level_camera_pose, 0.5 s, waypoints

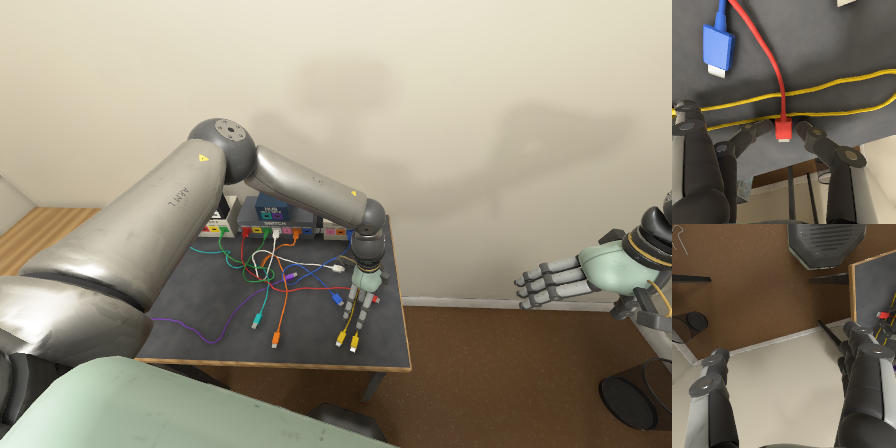R 412 424 195, 0 100 0, -97 0 26, 126, tips 0 -75 145, 23 74 147, 0 74 147, -23 74 147. L 97 681 334, 11 99 -7, 56 -1 83, 27, tips 0 23 145, 23 -96 135, 0 -21 146, -23 -103 129. Base. Camera 699, 0 75 67, 100 0 0
R603606299500600500403500526126t500500500i500500500m500500500r500500500 L524670334511599493556499583027t500500500i500500500m500500500r500500500 B500500500

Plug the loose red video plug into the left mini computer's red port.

L524672334511599493556499583008t500495500i500493494m500503500r500501500
